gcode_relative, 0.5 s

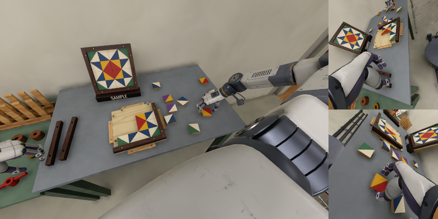R 345 -508 830, 0 0 -100, 54 84 0, 64, tips 15 8 124, 24 86 125, 6 86 125, -10 40 66, -22 40 60. L 479 270 961, 0 1 -100, -26 97 1, 38, tips 15 -20 125, 24 -74 125, 6 -73 125, -10 -40 66, -21 -39 59. Base. Head -35 52. Camera 111 -42 1433, 50 -35 -79, -57 -82 0

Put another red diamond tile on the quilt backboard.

T1 G91 G1 X0.8 Y-0.6 Z-8.9 A0.0 B0.0 C0.0 S36.4
T1 M100 (thumb) -0.1 9.0 0.0
T1 M100 (index) 0.0 -9.5 0.1
T1 M100 (middle) 0.0 -9.4 0.0
